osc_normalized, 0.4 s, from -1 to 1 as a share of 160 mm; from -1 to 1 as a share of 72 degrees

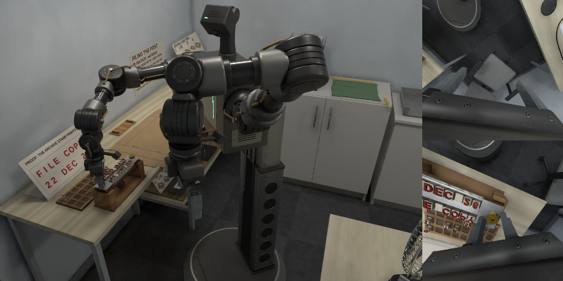R 570 -51 124, 0 0 -100, 11 99 0, 34. L 355 524 453, 0 0 -100, 0 100 0, 110. Base. Camera 499 1115 976, -28 -81 -52, -94 33 -2

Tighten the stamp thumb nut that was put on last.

[0.000, 0.003, 0.000, 0.001, 0.001, 0.653, 0.38, 0.000, 0.000, 0.000, 0.000, 0.000, 0.000, -1.00, 0.000, 0.000, 0.000]
